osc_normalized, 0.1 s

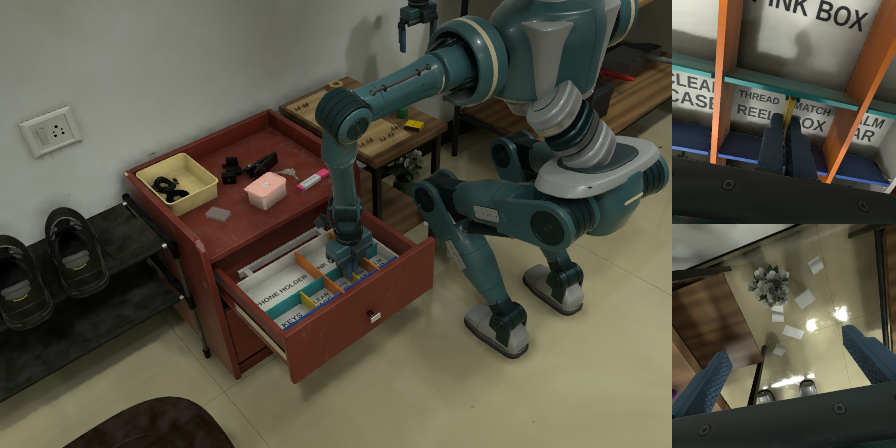R 604 -130 598, -1 0 -100, -1 -100 0, 110. L 106 496 337, 1 0 -100, 10 -100 0, 4. Base. Camera -805 1071 1386, 66 -40 -64, -56 -83 -7

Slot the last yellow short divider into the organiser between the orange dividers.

[0.000, 0.000, 0.000, 0.000, 0.000, 0.000, -1.00, 0.000, 0.000, 0.000, 0.000, 0.000, 0.000, 1.00, 0.000, 0.000, 0.000]
